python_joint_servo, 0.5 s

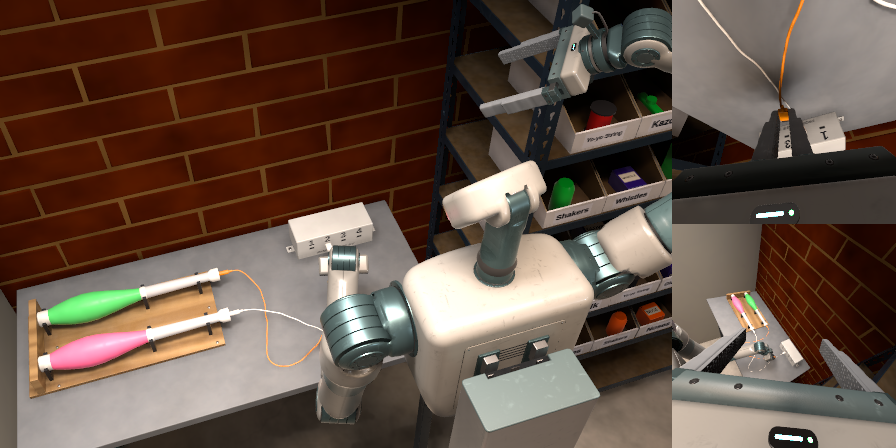R joints 14 132 55 122 -32 53 11, 316 -111 868, 58 58 -56, 77 -62 16, 128. L joints 10 2 -19 108 3 -83 5, 613 97 80, 53 -15 -83, 26 96 -1, 16. Torso joints 924. Base. Camera -588 459 1600, 66 -19 -73, -30 -95 -2
right.servo_j([0.245, 2.308, 0.961, 2.128, -0.555, 0.924, 0.190])
right.gripper.move(0.128)
left.servo_j([0.181, 0.042, -0.330, 1.883, 0.059, -1.450, 0.096])
left.gripper.move(0.016)
torso.move(0.924)
base.move(0.000, 0.000, 0.000)

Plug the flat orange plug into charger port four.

right.servo_j([0.244, 2.311, 0.963, 2.129, -0.554, 0.922, 0.191])
left.servo_j([0.388, -0.152, -0.456, 1.441, -0.227, -1.325, 0.473])
left.gripper.move(0.000)
